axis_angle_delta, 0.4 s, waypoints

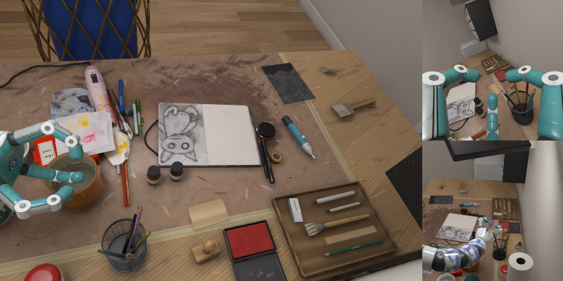R 701 -7 259, 30 95 -10, 61 -27 -75, 44, tips 0 -30 133, 26 15 133, -26 15 133. Camera 925 65 662, -51 28 -81, 25 95 16

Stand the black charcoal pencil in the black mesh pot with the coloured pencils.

done
